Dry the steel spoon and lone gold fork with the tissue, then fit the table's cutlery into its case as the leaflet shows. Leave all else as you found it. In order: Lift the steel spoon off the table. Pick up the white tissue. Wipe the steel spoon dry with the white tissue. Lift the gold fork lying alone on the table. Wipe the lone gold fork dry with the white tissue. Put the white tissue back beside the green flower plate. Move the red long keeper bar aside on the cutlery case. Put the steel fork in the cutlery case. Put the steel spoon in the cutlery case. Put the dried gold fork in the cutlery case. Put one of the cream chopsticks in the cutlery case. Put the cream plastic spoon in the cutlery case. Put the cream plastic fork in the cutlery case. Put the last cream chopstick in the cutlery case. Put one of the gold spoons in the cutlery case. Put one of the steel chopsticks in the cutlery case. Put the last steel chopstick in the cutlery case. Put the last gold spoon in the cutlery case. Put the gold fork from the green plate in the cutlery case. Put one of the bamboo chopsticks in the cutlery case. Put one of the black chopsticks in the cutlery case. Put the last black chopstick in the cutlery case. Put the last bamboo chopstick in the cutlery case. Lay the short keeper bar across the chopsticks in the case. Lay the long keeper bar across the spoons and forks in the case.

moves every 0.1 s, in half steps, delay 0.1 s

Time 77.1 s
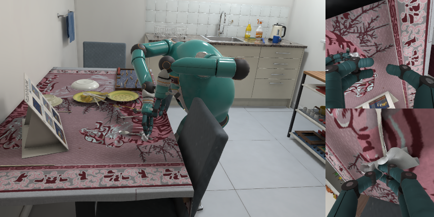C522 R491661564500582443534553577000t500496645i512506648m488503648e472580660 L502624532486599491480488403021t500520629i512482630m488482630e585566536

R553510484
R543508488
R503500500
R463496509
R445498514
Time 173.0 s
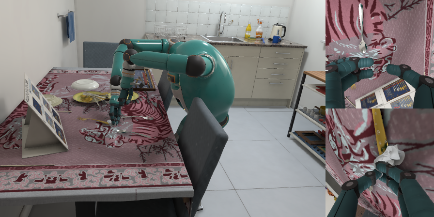C522 R444664597502582443532553578000t500495645i512502646m488504648e448579694 L462625560487599494478492403022t500520630i512482630m488482630e538566535

hold
Rt500514493i500490495m500486493
Rt500517491i500488494m500484491
R502496501t500520488i500485492m500481489
R509476504t500523486i500483491m500479488
R510454511t500521488i500484492m500480489
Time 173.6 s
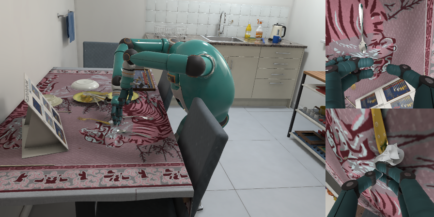C522 R446663597502582443532553579000t500496645i512502646m488504648e448575693 L462625560487599494478492403022t500520630i512482630m488482630e538566535

R471440538499500494500t500515492i500489495m500485492
R422440566499500487500t500512494i500491496m500487494
R388452580496500483500t500514493i500490495m500486493
R382466576496500483500t500517491i500488494m500484492
R393482559497500486500t500519490i500486493m500482491
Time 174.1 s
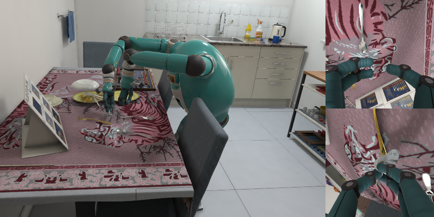C522 R427649613511580441537551577000t500495645i512502646m488504648e443580714 L462625560487599494478492403022t500520630i512482630m488482630e538566535

R408494543498500489500t500514493i500490495m500486493
R434502529498500492500
R460502517t500513494i500491496m500487494
R483502508
R494500501500502500500
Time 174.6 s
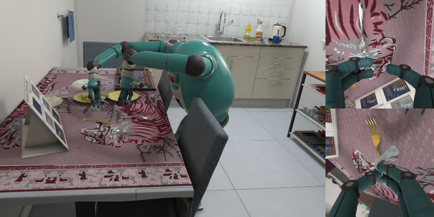C522 R412647620516578440540550577000t500495646i512503646m488504648e443587716 L462625560487599494478492403022t500520630i512482630m488482630e538566535

hold
hold
hold
hold
hold
